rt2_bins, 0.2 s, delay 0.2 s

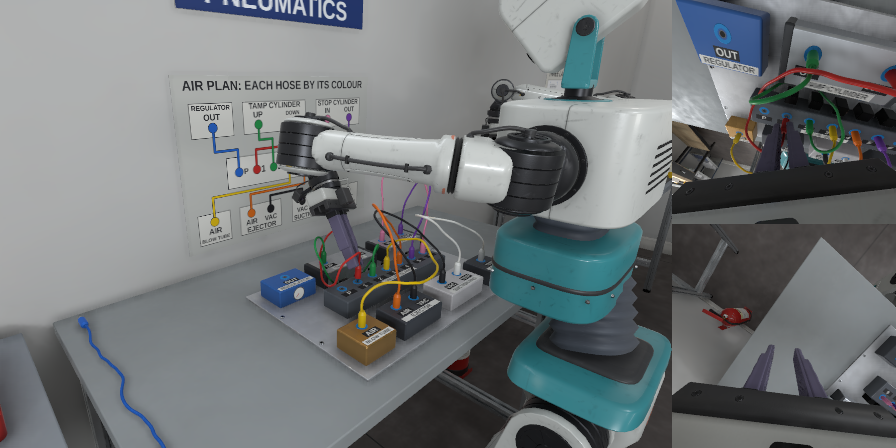R 401 -439 172, 0 0 -100, -46 89 0, 36. L 394 186 84, -57 7 -82, 25 -94 -25, 11. Base. Camera -166 798 462, 67 -66 -33, -70 -71 1

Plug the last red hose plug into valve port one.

0 128 128 128 128 128 128 184 128 129 124 128 128 128 255 128 128 128
